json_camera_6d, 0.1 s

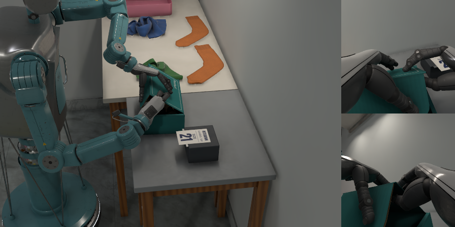R -47 -66 1683, 16 -40 90, 74 -56 -38, 2, tips 12 39 123, 20 55 123, 3 58 122. L -58 -70 1708, 26 96 14, -94 28 -18, 96, tips 15 12 123, 21 -106 124, 4 -106 125. Base. Camera 1119, 0 -80 -60
{"right": {"position": [-0.047, -0.066, 1.683], "rotation": [-0.653, -0.730, -0.202, 0.740, -0.557, -0.377], "gripper": 0.002, "thumb": [0.012, 0.039, 0.123], "index": [0.020, 0.055, 0.123], "middle": [0.003, 0.058, 0.122]}, "left": {"position": [-0.058, -0.070, 1.708], "rotation": [0.214, 0.090, -0.973, -0.943, 0.279, -0.182], "gripper": 0.096, "thumb": [0.015, 0.012, 0.123], "index": [0.021, -0.106, 0.124], "middle": [0.004, -0.106, 0.125]}, "base": [0.000, 0.000, 0.000]}

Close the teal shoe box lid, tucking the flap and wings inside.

{"right": {"position": [-0.047, -0.065, 1.684], "rotation": [-0.650, -0.733, -0.203, 0.743, -0.555, -0.374], "gripper": 0.000, "thumb": [0.024, 0.063, 0.112], "index": [0.020, 0.047, 0.120], "middle": [0.004, 0.046, 0.115]}, "left": {"position": [-0.054, -0.072, 1.708], "rotation": [0.198, 0.078, -0.977, -0.935, 0.313, -0.164], "gripper": 0.089, "thumb": [0.016, 0.008, 0.125], "index": [0.021, -0.106, 0.124], "middle": [0.004, -0.106, 0.125]}, "base": [0.000, 0.000, 0.000]}
